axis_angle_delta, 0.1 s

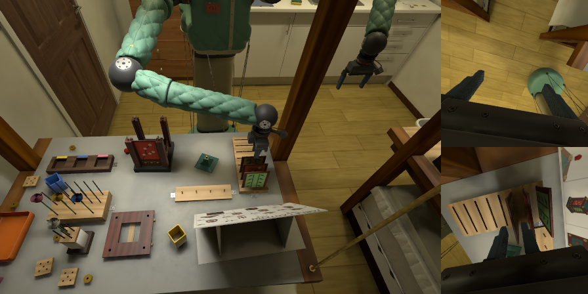R 752 84 177, 0 0 -100, 100 -6 0, 26. L 478 598 284, 0 0 -100, 0 -100 0, 110. Base. Camera 1317 -161 937, -62 10 -78, 12 99 3

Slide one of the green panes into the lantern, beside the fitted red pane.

right position: 0.0 0.1 -0.6; rotation: 0.85 -0.52 0.04 0.1
left position: 0.0 0.0 0.0
base: 0.0 0.0 0.0
